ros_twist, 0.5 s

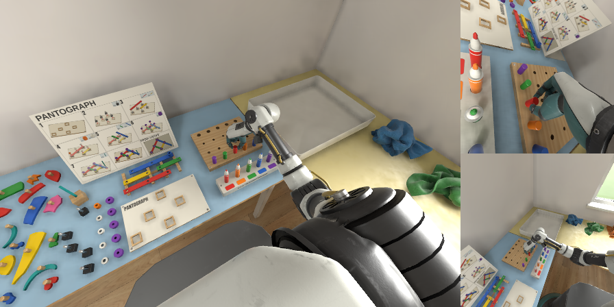R 473 -295 71, 0 0 -100, 63 78 0, 5, tips 15 32 124, 16 60 126, 6 44 72, -10 40 63, -21 39 57. Base. Head -29 54. Camera 69 -40 702, 50 -28 -82, -48 -88 1

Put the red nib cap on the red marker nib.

twist: {linear: {x: -0.088, y: 0.086, z: 0.136}, angular: {x: 0.00, y: -0.01, z: 0.41}}
gripper: {position: 0.000}
thumb: {thumb_x: 0.000, thumb_y: 0.002, thumb_z: -0.001}
index: {index_x: -0.001, index_y: -0.002, index_z: -0.001}
middle: {middle_x: 0.000, middle_y: 0.001, middle_z: -0.008}
ring: {ring_x: 0.000, ring_y: 0.000, ring_z: -0.009}
little: {little_x: 0.000, little_y: 0.000, little_z: -0.006}
cmd_vel: {linear: {x: 0.000, y: 0.000}, angular: {z: 0.000}}
head: {pan: 0.00, tilt: 0.00}
